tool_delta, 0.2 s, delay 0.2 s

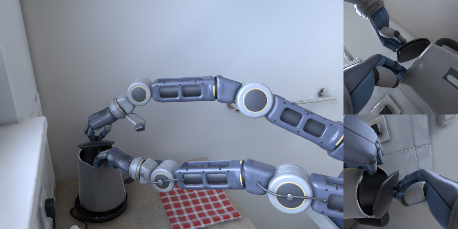R -236 515 881, -30 90 31, -89 -15 -43, 3, tips 14 32 102, 17 50 104, 3 46 104, -10 46 102. L -210 571 817, -76 58 29, 54 82 -21, 0, tips 13 -48 97, 19 -51 107, 3 -46 105, -11 -50 102. Camera 780, 0 44 90, 100 0 0

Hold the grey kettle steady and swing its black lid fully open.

R499502498498500500497t498522489i500486495m501494497r500500500 L499506504499500500500t503486492i498518491m501509496r501505499
